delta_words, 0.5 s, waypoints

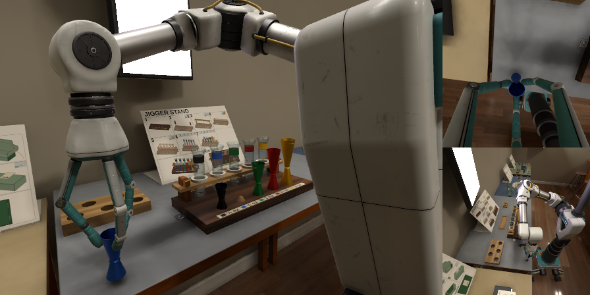R -191 226 350, 0 100 0, 97 0 24, 25, tips 0 -18 199, 18 10 199, -16 10 199. Base. Camera 308, -1 21 98, 100 3 0

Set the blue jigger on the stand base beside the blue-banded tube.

R right 121 up 94 away 130 tipaway 0 close 15t500511497i485491494m514491495 B500500500
